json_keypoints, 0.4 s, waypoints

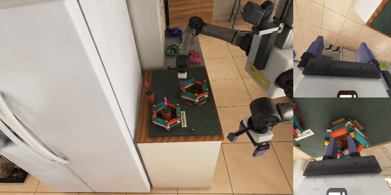R 518 -144 145, -1 -1 -100, -37 -93 1, 30. L 429 475 347, 0 0 -100, 0 -100 0, 94. Base. Camera 778 807 1036, 1 -70 -71, -98 15 -15
{"right": {"points": [519.0, -143.3, 265.4, 527.4, -120.9, 145.2, 509.2, -167.0, 145.6]}, "left": {"points": [428.6, 475.1, 467.1, 428.6, 418.1, 347.2, 428.6, 532.1, 347.1]}, "base": [0.0, 0.0, 0.000]}

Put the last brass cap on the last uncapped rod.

{"right": {"points": [535.5, 9.5, 255.5, 544.6, 32.7, 135.5, 526.4, -13.4, 135.5]}, "left": {"points": [428.9, 475.1, 467.3, 428.9, 418.1, 347.3, 428.9, 532.1, 347.3]}}
